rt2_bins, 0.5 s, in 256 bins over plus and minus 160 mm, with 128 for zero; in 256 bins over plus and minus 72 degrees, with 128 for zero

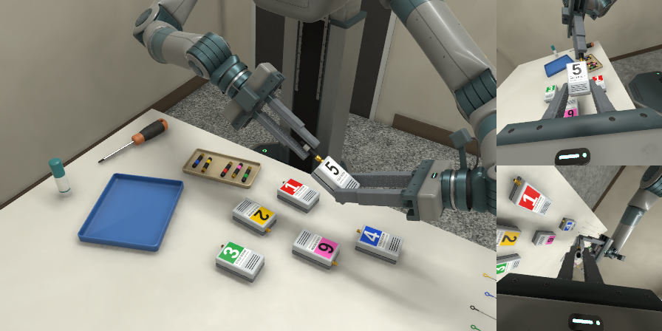R 559 398 176, -6 89 -45, -49 37 79, 18. L 565 495 137, 20 -90 -38, -98 -15 -15, 49. Camera 1135 745 702, -58 -49 -65, -65 76 0

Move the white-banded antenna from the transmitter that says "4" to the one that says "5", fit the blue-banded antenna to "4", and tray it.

0 128 128 128 108 40 186 218 128 128 128 128 128 128 177
